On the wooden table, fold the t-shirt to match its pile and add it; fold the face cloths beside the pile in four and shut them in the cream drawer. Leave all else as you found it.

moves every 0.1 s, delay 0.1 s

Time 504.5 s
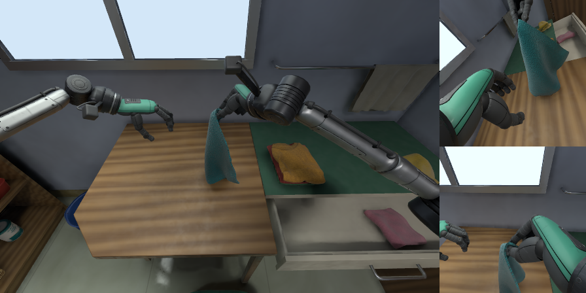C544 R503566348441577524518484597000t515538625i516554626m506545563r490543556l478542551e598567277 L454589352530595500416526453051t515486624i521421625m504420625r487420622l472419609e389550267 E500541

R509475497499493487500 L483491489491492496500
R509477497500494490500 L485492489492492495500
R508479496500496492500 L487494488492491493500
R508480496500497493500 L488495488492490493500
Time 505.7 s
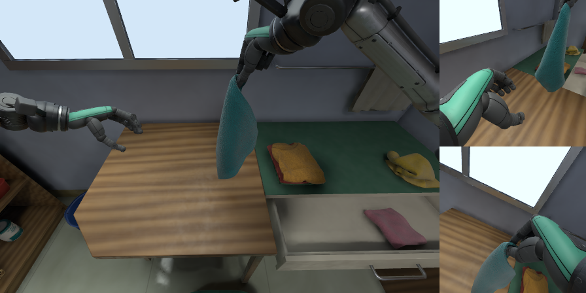C545 R514542344469593518495480598000t516538625i516554626m506545563r490543556l478542551e599547284 L440581335561578488453523415051t515486624i521421625m504420625r487420622l472419609e376542243 E500541

R504490498500498494500 L496499486493491493500
R503493499501498495500 L497500488494492494500
R503495499501498497500 L499501491496494495500
R502498500500499498500 L500500495
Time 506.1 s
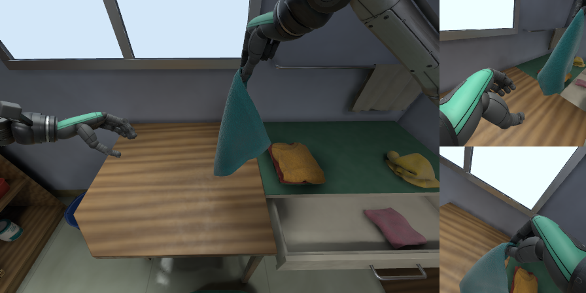C545 R516538343477596518490479597000t516538625i516554626m506545563r490543556l478542551e598542286 L438580330570571489466519408051t515486624i521421625m504420625r487420622l472419609e374538235 E500541

hold
R500500500 L500500500499500500500
hold
hold
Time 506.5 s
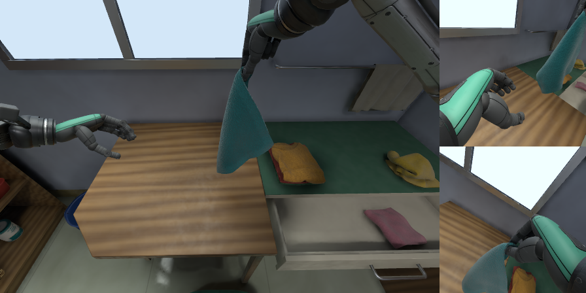C545 R516538343478596518489480597000t516538625i516554626m506545563r490543556l478542551e598542286 L438580329571569489468518407051t515486624i521421625m504420625r487420622l472419609e374537233 E500541

hold
hold
hold
hold
